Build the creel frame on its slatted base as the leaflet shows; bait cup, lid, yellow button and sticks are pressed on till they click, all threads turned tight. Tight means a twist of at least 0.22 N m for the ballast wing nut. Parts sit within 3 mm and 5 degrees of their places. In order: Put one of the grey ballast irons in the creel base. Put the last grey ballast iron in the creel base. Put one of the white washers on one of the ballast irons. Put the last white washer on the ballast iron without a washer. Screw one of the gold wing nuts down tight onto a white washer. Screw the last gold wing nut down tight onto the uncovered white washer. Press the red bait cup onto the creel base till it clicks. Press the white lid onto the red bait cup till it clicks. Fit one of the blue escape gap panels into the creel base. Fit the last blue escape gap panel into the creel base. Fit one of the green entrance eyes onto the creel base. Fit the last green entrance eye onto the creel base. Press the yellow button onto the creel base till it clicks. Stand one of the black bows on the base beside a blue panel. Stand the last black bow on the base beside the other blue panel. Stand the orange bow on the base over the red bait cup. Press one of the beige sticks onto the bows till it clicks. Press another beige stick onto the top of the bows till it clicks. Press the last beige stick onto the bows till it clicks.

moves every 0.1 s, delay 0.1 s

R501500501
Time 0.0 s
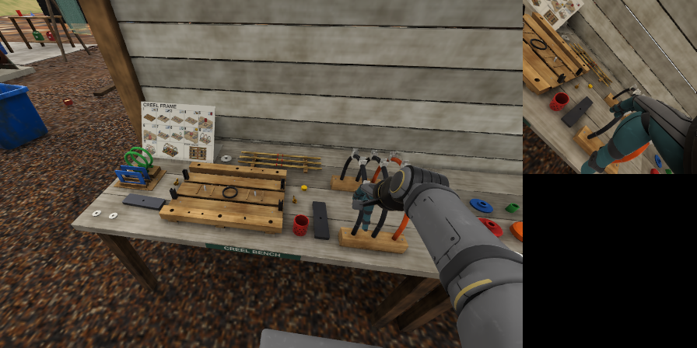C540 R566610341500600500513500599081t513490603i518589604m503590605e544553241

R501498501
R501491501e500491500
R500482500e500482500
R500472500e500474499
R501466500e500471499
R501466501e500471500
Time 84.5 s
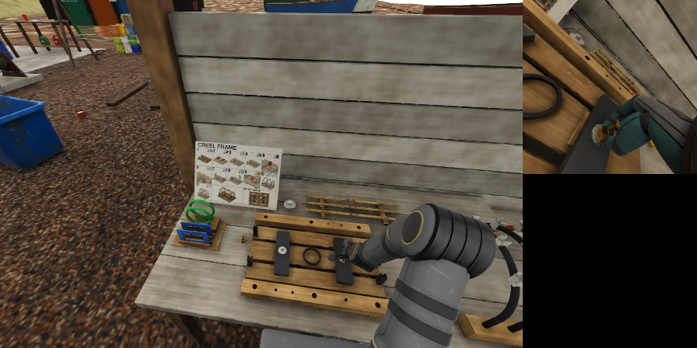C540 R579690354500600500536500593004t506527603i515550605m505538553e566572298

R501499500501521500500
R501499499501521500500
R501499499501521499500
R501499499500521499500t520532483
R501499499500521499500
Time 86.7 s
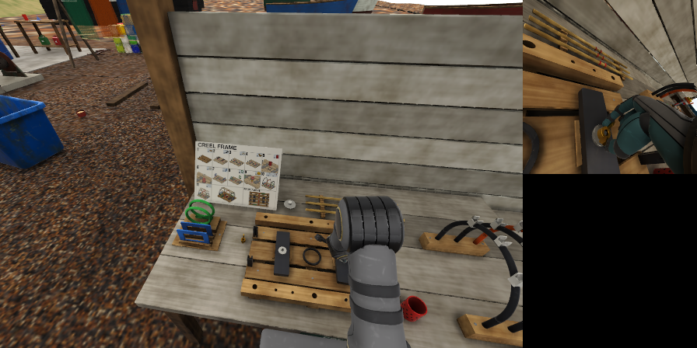C540 R579690354500600500582500557007t501526601i517553605m505538553e545573304

R501474499t513488503i497512501m500500505
R501473499t516491502i497511500m500500505
R502479498t515496501i494508499m500500505
Rt503502501i497499500
Rt497504500i499495500
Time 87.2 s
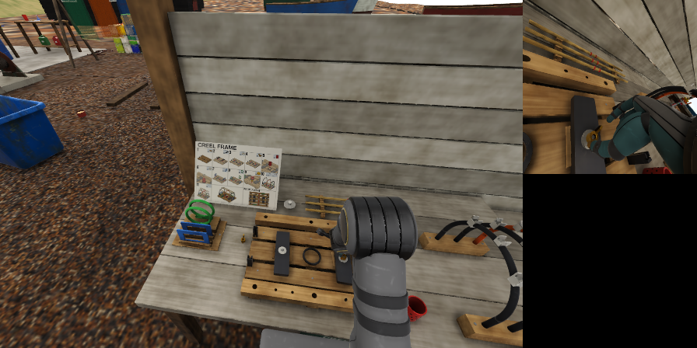C540 R579681354501600500583500556025t518514605i512567605m505537561e544568298

Ri501494500m500500502
Ri501496500m500500501
hold
R497499504501498501500
R481498519501489502500
R450495544503472504500
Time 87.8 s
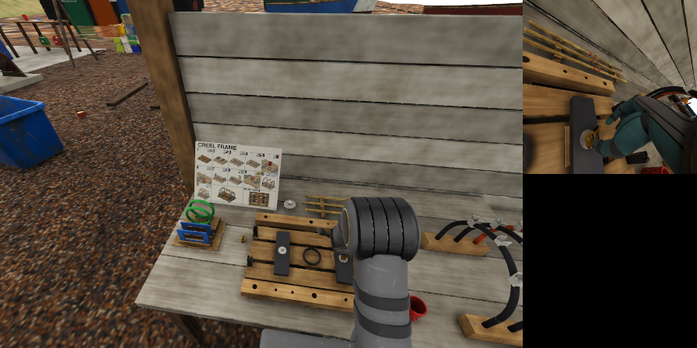C540 R579681354500600500582500557018t513518604i513561605m505537562e544567298

R407491568503451505500
R361485580504432506500
R326479572503418504500
R309474549502412501500e465514507
R315471522502414498500e466513505
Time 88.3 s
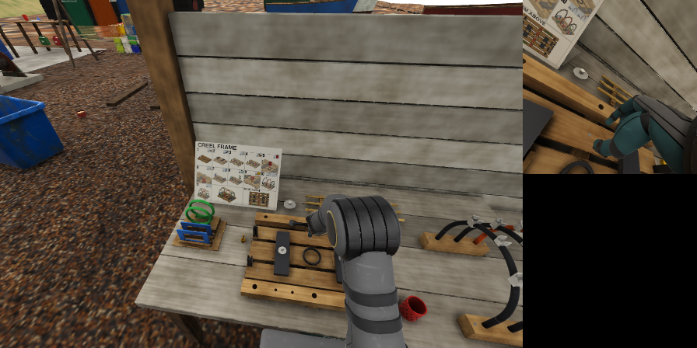C540 R536677379494600501523500597018t513518604i513561605m505537562e534571301

R341473499502425495500e473512503
R383478488502442495500e481509502
R426485487502463496500e489506502
R463491492501480498500e495503501
R486496497
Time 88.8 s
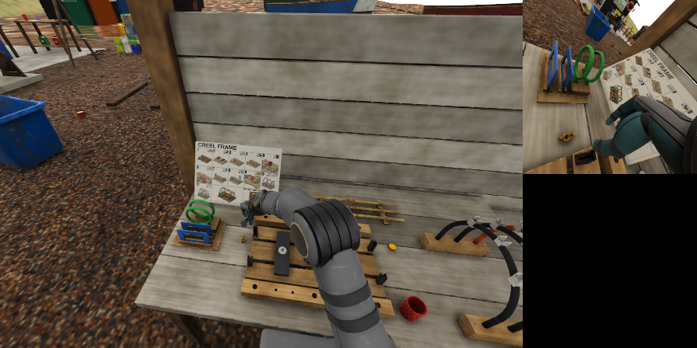C540 R485668379500600500442500581018t513518604i513560605m505537562e526575301

hold
hold
hold
R501514500i500499500
R501531500t500503499i500496499
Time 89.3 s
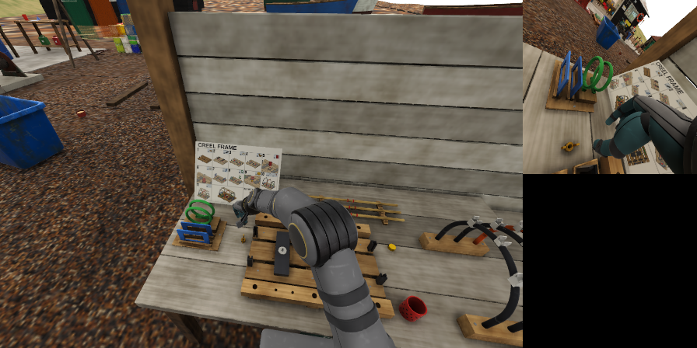C540 R483668379500600500438500579018t513518604i513560605m505537562e526575302

R501550500t501513497i502486497m500500498
R501561500t500503500i500497500m499500500
R501561499t499498501i499503501
R501554499m500500501
R501538499
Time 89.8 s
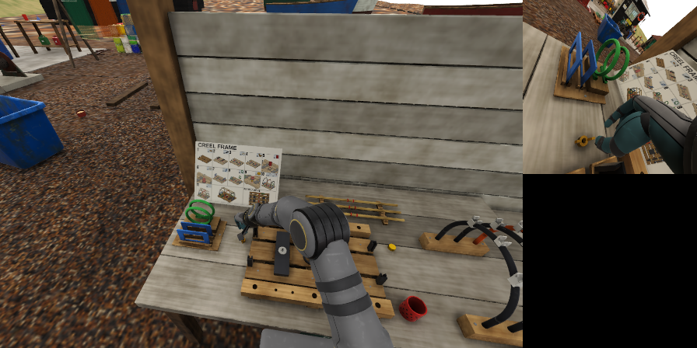C540 R483690379500600500438501579014t513521604i513557605m505537562e529588311

R501521500t500498500i500502500
R501509500
R501503500
hold
hold
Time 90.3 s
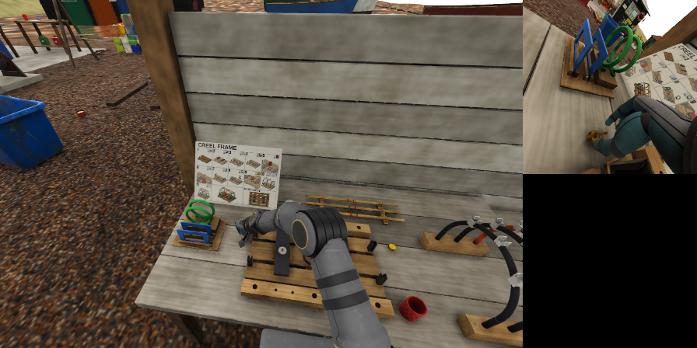C540 R483695379500600500438500579017t513519604i513559605m505537562e530592314

hold
R501506500
R501513500
R501519500
R501520500t500503500i500497500
R501515500501501501500t500505500i500495500
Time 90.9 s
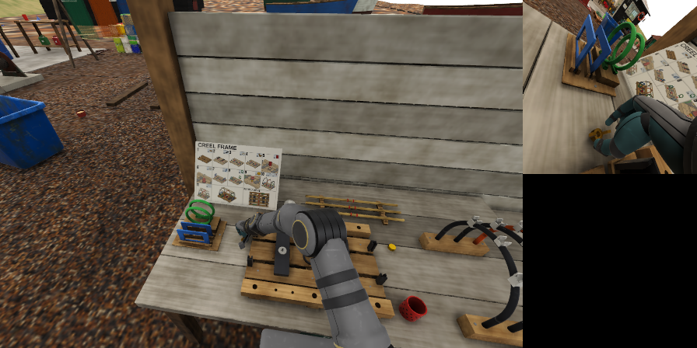C540 R483699379500600500438500579017t513519604i513559605m505537562e531596315

hold
R501503500501500500500t500504500i500495500
Rt500504500i500495500
R501500500i500495500
Rt500502499i500497499
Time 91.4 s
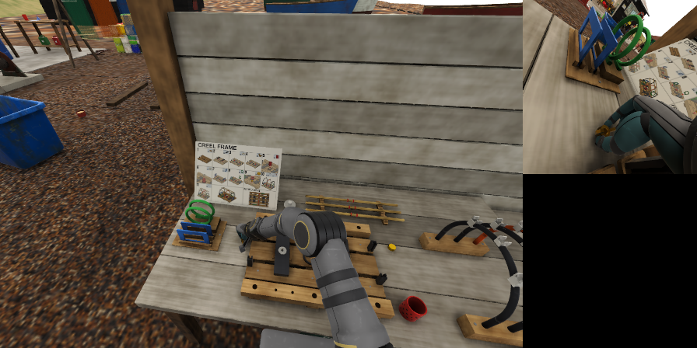C540 R483702379500600501438499579008t513524604i513553606m505537562e532598316

Rt501510497i502490496m500500498
Rt502517494i503483493m500500497
Rt502520493i503482493
Rm500500497
R501491499m500500497
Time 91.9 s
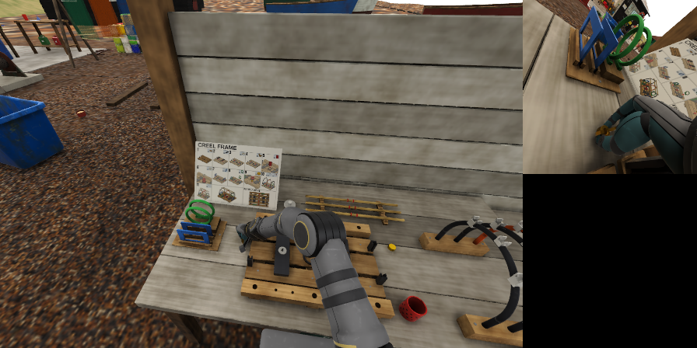C540 R483703379500600501438500579006t513525604i513551605m505537560e532598316

R503477498500499500500
R512468488500496500500i503482493m500500497
R526466473499490500500
R540471457499485500500
R549475448499481501500m500500498
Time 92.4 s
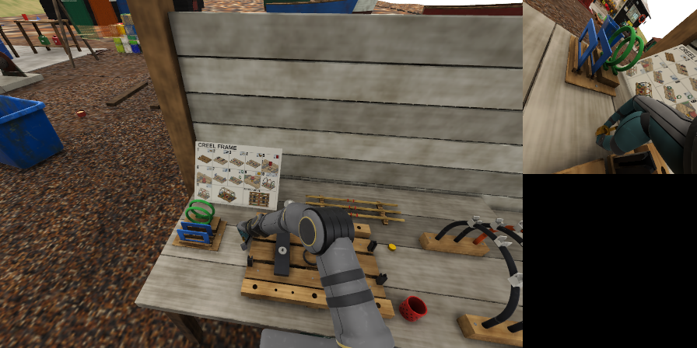C540 R487694375500600500434500575006t513526604i513551605m506537556e541588314

R553477447500478501500
R555476452500476501500
R555476465500474500500m500501498
R553475481500473500500
R549476498500472500500e532495481
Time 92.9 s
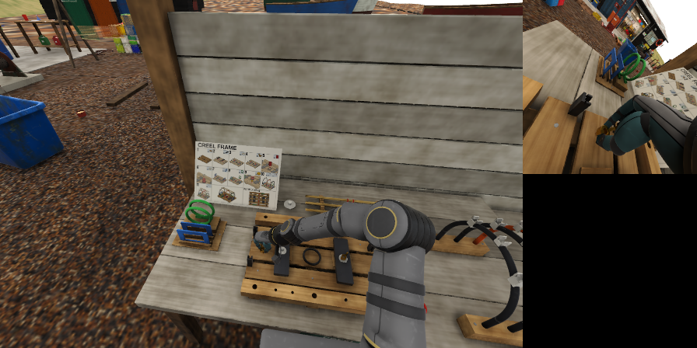C540 R507685357500600501415499553006t513526604i513551605m506538553e568580305

R545477512499473500500
R537487517499476500500
R526503515499483500500
R515516509500490500500
R507521505
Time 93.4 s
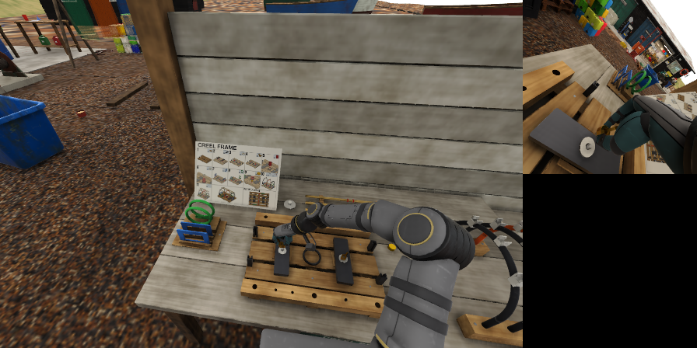C540 R522680360499600500403499524007t513526604i513551605m506538552e574584304

R503518502
R501512501
hold
R500503500
hold
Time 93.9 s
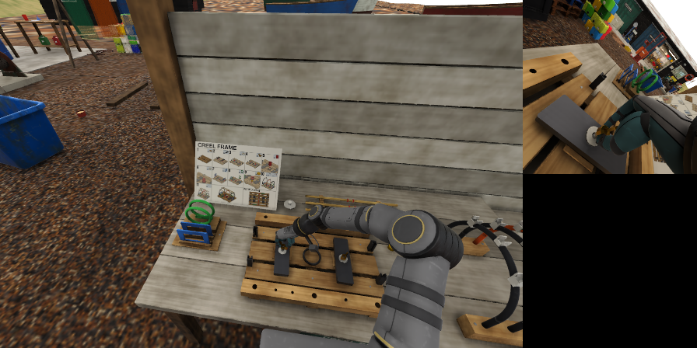C540 R523686361500600500402499521007t513526604i513551605m506538552e575587305

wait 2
R500500500
R500501500
R500503501
R500505501
R500506501
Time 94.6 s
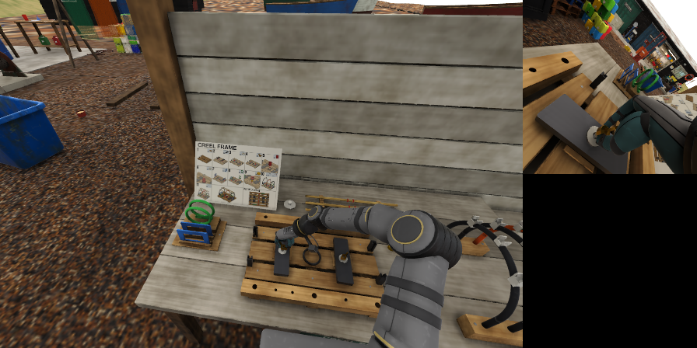C540 R522687361500600500402500521007t513526604i513551605m506538552e575588306

R500507500
R501507500
R501507500
R501507500
R500505500
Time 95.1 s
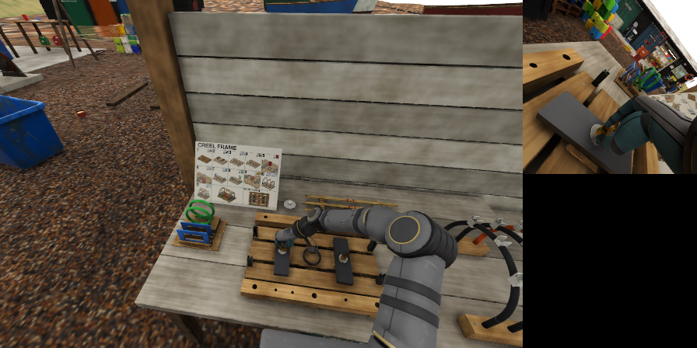C540 R522689361500600500402499522007t513526604i513551605m506538552e575590307

R500499500
R500499500
hold
hold
hold
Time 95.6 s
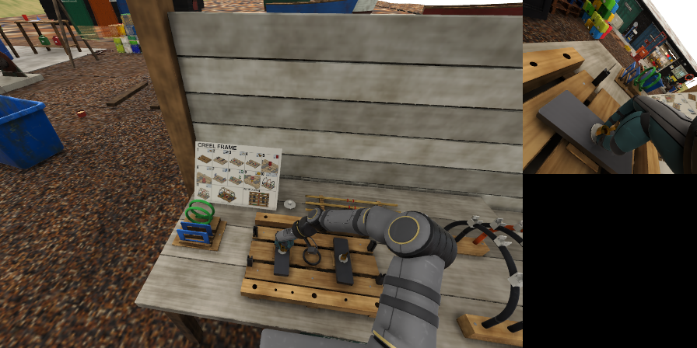C540 R522689361500600500402499522009t513524604i513553605m506538552e575590307

hold
Rt502517494i503484494
Rt501508498i501493498
Rt500499500i500501500
hold
Rt500498500i500502500
Rt500501500i500499500
R501498500t500499500i500501500
R501496500t500493500i500507500m500499502
R503494499t501486500i500514500m500499504
R505493500499500500500t501489500i500512500m500500505
R511494505t500494500m500500505
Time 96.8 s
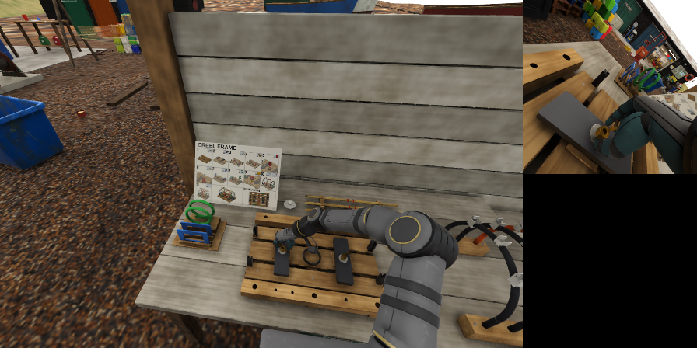C540 R523688361500600500402500521025t513513604i513564605m506537556e575589306

R517496510i500502500m500500505
R523499510500501499500m500500504
R525500506m500499504
R524500497
R520500488500501500500
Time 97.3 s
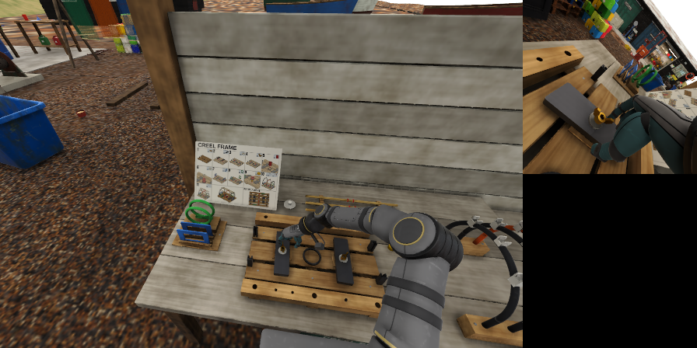C540 R530687364500600500402500522029t513512604i513570605m506536562e577590305

R513500481i500495500
R504500477500501500500i500494500
R493500478i501493500
R484500481499501500500i501494500
R478500490i502494500
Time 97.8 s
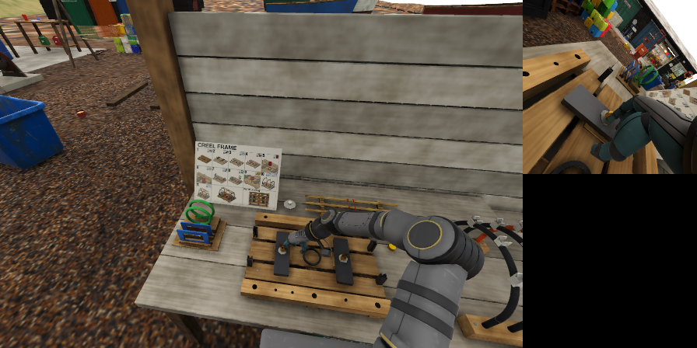C540 R532687357500600500403500524026t513512604i512565605m506536563e580586301

R476500500
R479501511500500500500i501501500
R486501518500501500500i501504500
R496501521i500507500
R507500523i499510501
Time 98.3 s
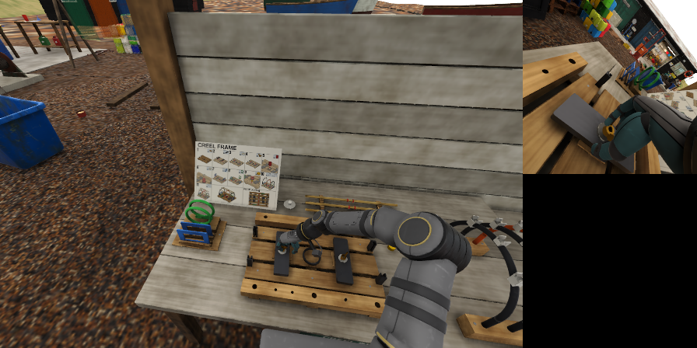C540 R525687360500600499403500524023t513512604i515560604m506536563e576587305

R517500518500502500500i498510501
R522500509
R522500497i498502500
R520500488
R512500481500501500500i498496500
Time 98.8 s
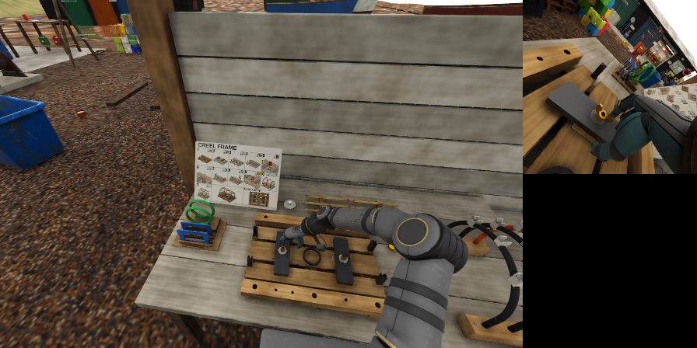C540 R532688362500600499403500526031t513512604i512574605m506536563e579589304

R503500477500501500500i499493500
R492500478500501500500i501491500
R482500480i502490500
R477501490500500500500i502493500
R476501500i502497500
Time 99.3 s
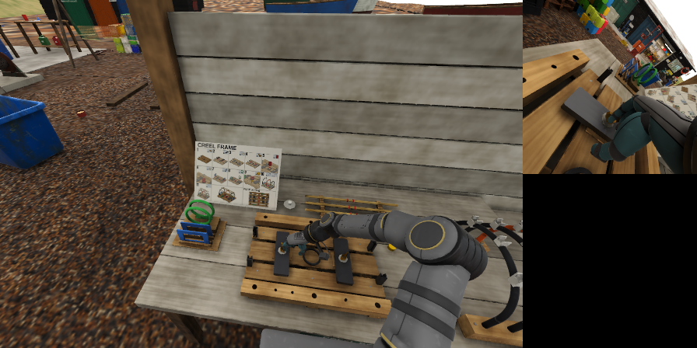C540 R530688356500600500404500528025t513512604i512563605m506536563e580586301

R480501511500501500500i501502500
R486501518i501505501
R497500522i500507501
R508500522500501500500i499508501
R517500516i499507500
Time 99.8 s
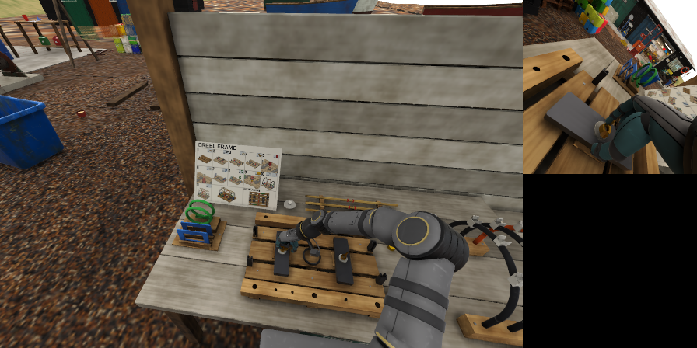C540 R526688361500600500404500528026t513512604i514565606m506536563e576588305

R522500508500502500500i499505500
R522500496i499501500
R519500487
R511500480500501500500i499495500
R502500477i499493500
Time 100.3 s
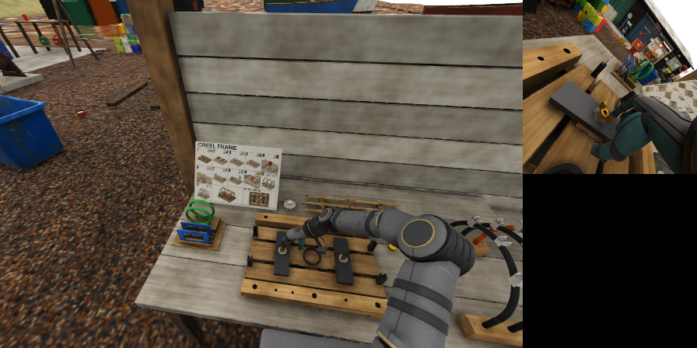C540 R533688361500600500405500530031t513512604i511574605m506536563e580588302

R492500478i501491500
R482500480499500501500i502491500
R477501491i502494500
R476501502
R480501513500501500500i502501500
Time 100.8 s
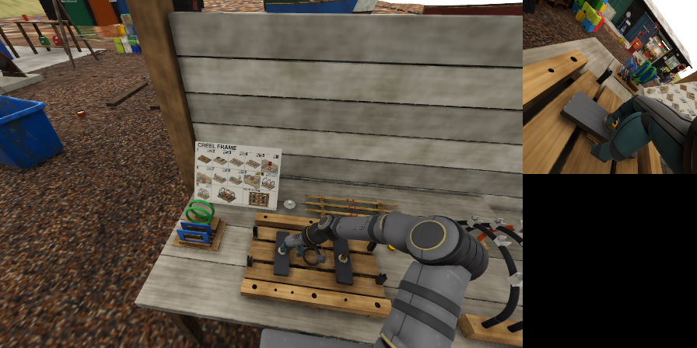C540 R528688356500600500405500532024t513512604i512561605m506536563e579586302

R487501519i501504500
R498500522i500507500
R509500522500501500500i499508500
R518500515i499508500
R523500507500502500500i499506500
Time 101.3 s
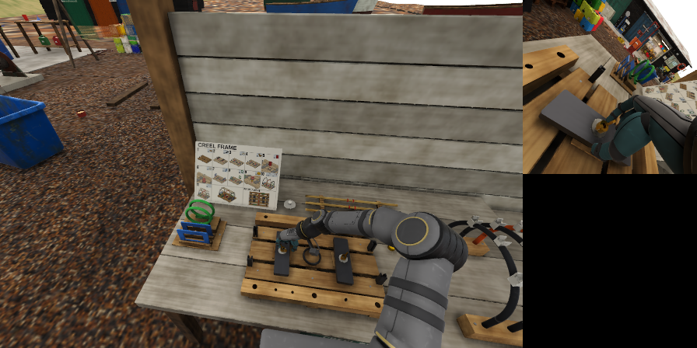C540 R527688363500600499405500532027t513512604i514568605m506536563e577588305

R523500496
R519500487i498499501
R511500480i498495501
R501500477500501500500i499492501
R491500478i501490500
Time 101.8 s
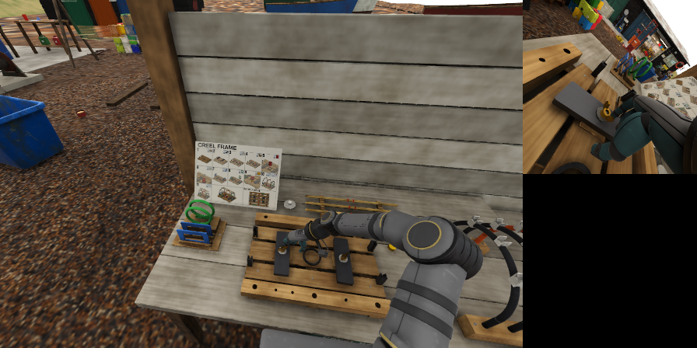C541 R533688359500600500406500535031t513512604i510574605m506536563e581587301

R481501481499500500500i503489500
R476501491499500500500i502493500
R476501502i502497500
R481500513
R487501518t500502500i501502500
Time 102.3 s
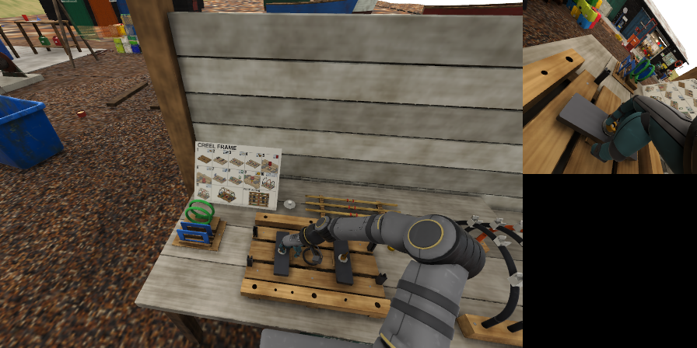C540 R526688357500600500406500535023t513512604i513559605m506536563e578586302

R492501518500496500500t500503500i500504500
R494502513500491500500i499502500e489507511
R495503508500486500500i499501500
R496503504500484500500t500503500i499497500m500500498
R496503503501485500500t500503500m500500497
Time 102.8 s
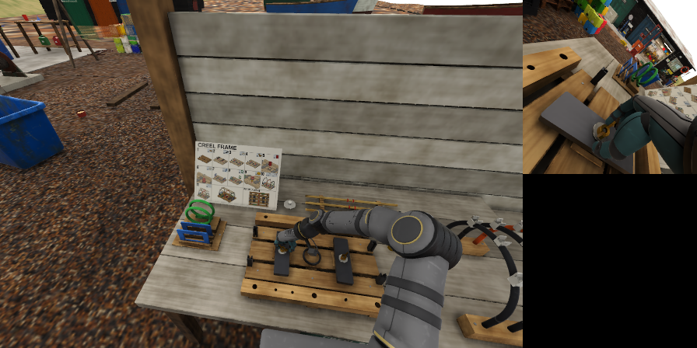C540 R523689361500600499403500524021t513515604i513560605m506536562e575589307

R498502501500486500500t500503500i500497500
Rt500503500i500497500m500500497
R500501500t500503500
R500500500500498500500t500503500
Rt500503500m500501499
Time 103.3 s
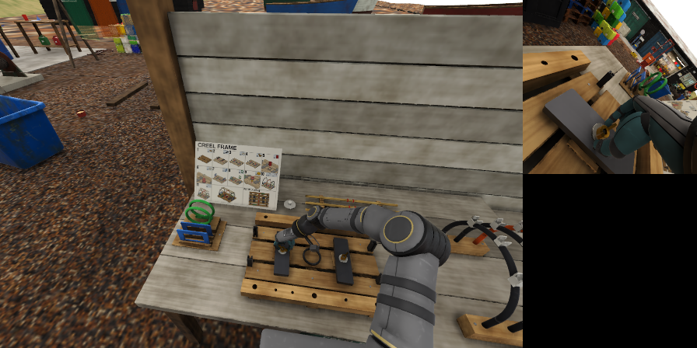C540 R523690361500600499401500512015t513519604i513556605m506536558e574591308

Ri500498500
hold
R500500500t500505499i500494499m500500501
Rt501511497i501489497m500500499
R500501500t502516496i502485496m500500498
Ri502486495
R501500500500504500500i502488496m500500498
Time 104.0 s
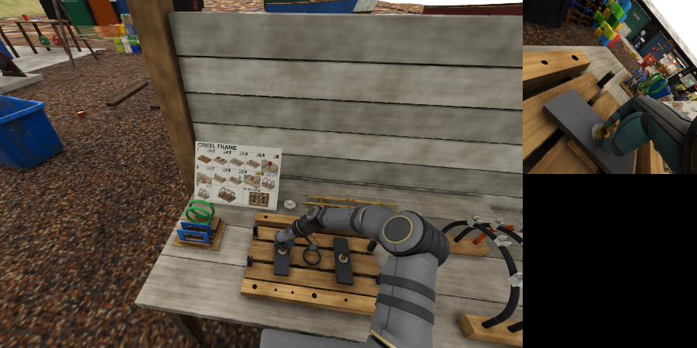C540 R523690361500600499401500511007t512525603i514552604m506537556e574591308

R501500500500512500500i502487496m500500498
R501500500500519500500t503515495i503484494m500500498
R501500500500524500500t503518494i502481493m500500498
R501500499500526500500t504521492i503479490m500501498
R501500500500526500500t505522491i504477489
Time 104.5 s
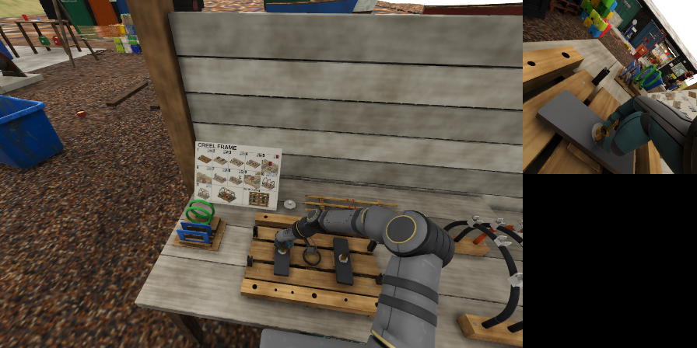C540 R522690361500600499405500530006t511526603i513551605m506537554e574588306

R501500500500526500500t505525490i505475488
R501500500500526500500i505474488
R501500500500526500500t505526489i505474487m500500501
R502500500500526500500t507527488i505473486
R502500500500526499500t508528487i505472485
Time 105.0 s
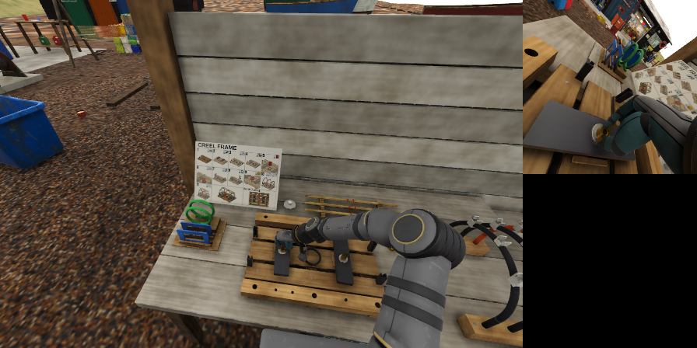C540 R522690361500600499421500561006t509526603i514550605m506538553e574585304

R502500500500526499500
R501500500500526499500t508529487i505471484m500500499
R501500500500526500500
R502500500500526500500
R502500500500527500500t510529486
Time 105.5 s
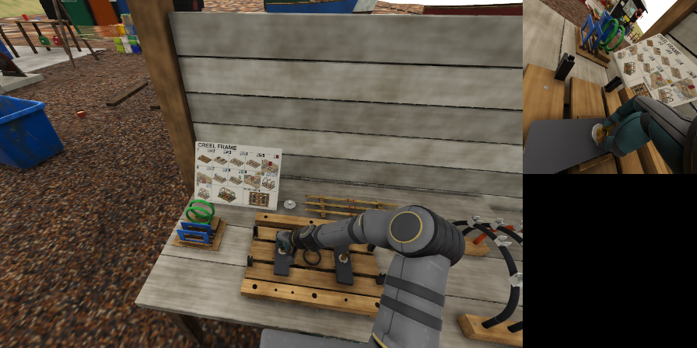C540 R522690361500600499446501584005t508527603i514550605m506538553e571582304

R502500500500527499500e490497503
R502500500500527499500
R502500499500526499500t512529487
R502500499500526500500
R502500499500526500500
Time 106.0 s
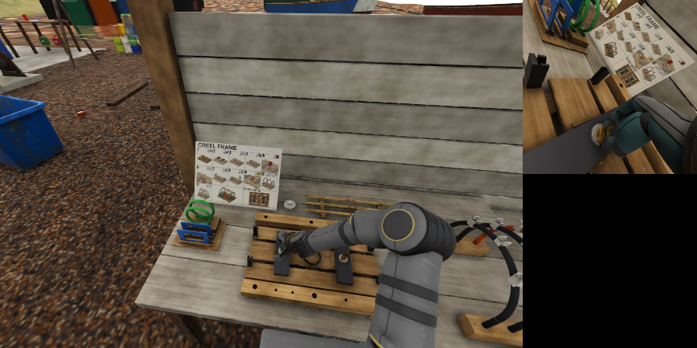C540 R523690361500600500478500598005t507527603i515550605m506538552e567581305

R501500499500527500500t514528487i504471484
R501500499500527499500
R502500499500527499500
R502500499499526499500t516528486
R501500499499524500500
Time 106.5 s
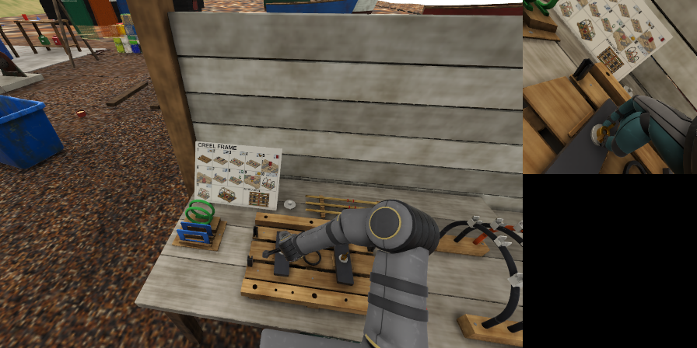C540 R523690361500600500512500599005t507527603i515550605m506538552e561581308

R501500499499523500500
R501500499500522500500
R501500499500521499500
R501500499500521499500t516529486
R501500499499518499500
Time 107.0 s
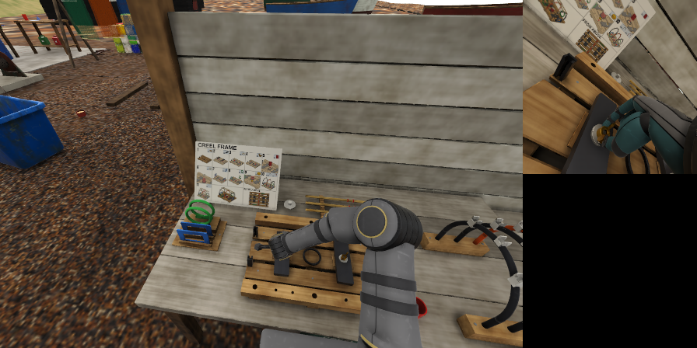C540 R523690361500600500540500592004t507527603i515550605m506538552e557583310

hold
R501500499499507500500t518529486i504471484
hold
Rt519529485
hold
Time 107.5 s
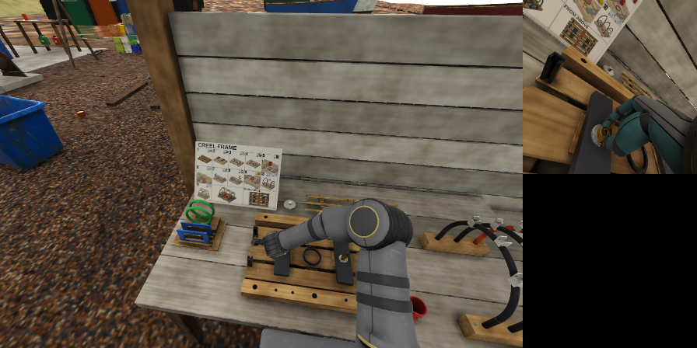C540 R523690362500600500551500586004t507527603i516550605m506538552e556584310

R501499500500500500500
hold
hold
Rt520530485
R501499500500500500500
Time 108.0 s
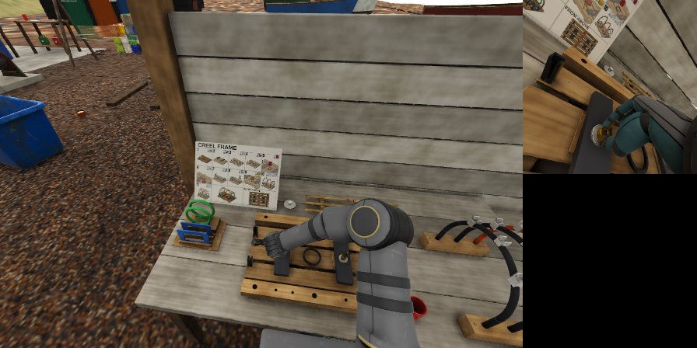C540 R523690362499600500550500587005t507527603i516550605m506538552e556584310

hold
hold
hold
Rt518530485i504472484
R500500499499503499500t511515496i501485494
R500500499499504499500t501500500i500500501
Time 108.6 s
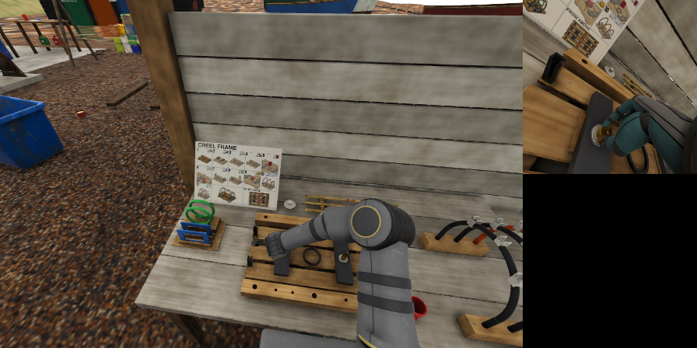C540 R523690362499600500549500587005t507527603i516550605m506538552e556584310

Rt500499500i500501500
R500500499499503499500t500498500i499502500
Rt502498500i500502499
R501498499t503499500i500500499
R501487499t504492501i499507500m500499502
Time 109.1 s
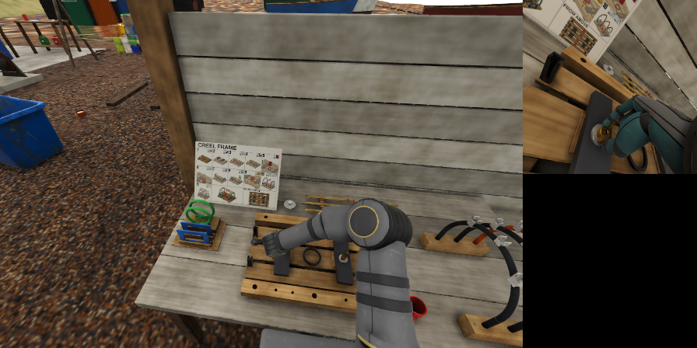C540 R523690361500600499551501586008t505525603i517553605m506538552e555584311

R504475499500499500500t507485501i498515500m500499505
R520471497500495500500t510478501i498523500m500498506
R540475495501489500500t510475500i497528498m500499506
R559484492500484500500t504483500i497520499m499500505e533472466
R569491491500480500500t499493500i498507500
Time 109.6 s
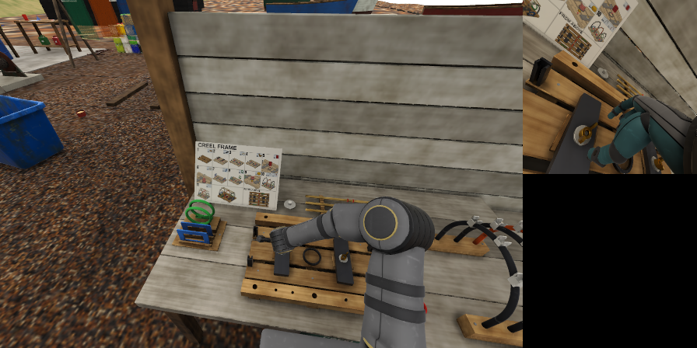C540 R531682361500600500544500590048t515499604i514582604m506536560e561575303

R573495489500479500500i499498501m500501502
R574497488500478500500t498502500i500495501
R574497485499478500500m500500501
R574497482499478500500e542496459
R573497478499478500500
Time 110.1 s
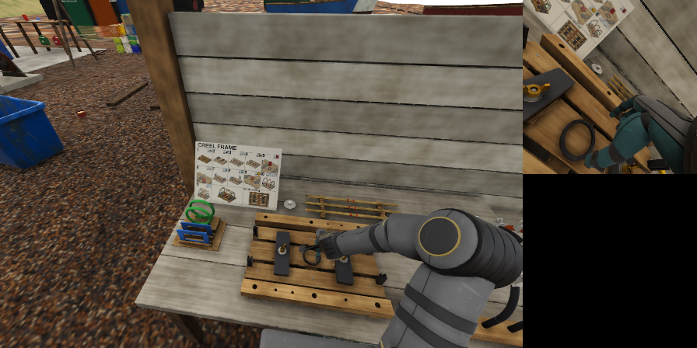C540 R559680356500600500516500599047t513499604i513580605m505537562e575569288

R571497474500478500500
R570497470500478500500
R568497466500478500500
R566497461500479500500
R564497458500479500500
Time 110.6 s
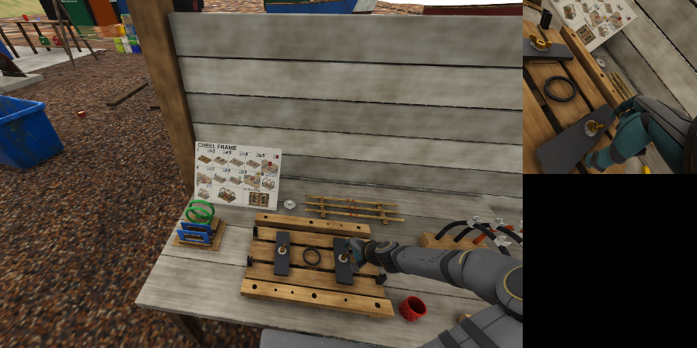C540 R586679345500600500486500599047t513499604i513580605m505537562e592573268

R561496454500479500500
R559497452500479500500e516517453
R558497450500480500500e511517459
R556497450500480500500e509517466
R555498450499480500500
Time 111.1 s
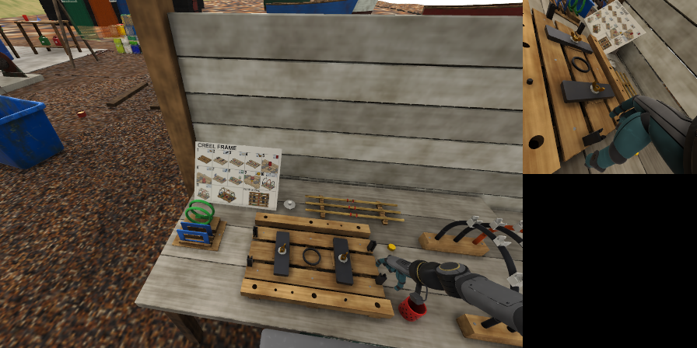C540 R609678326500600500459500591047t513499604i513580605m505537562e599580249

R552501453499481500500
R540513463499485500500
R526523476
R512523488
R505516496500498500500
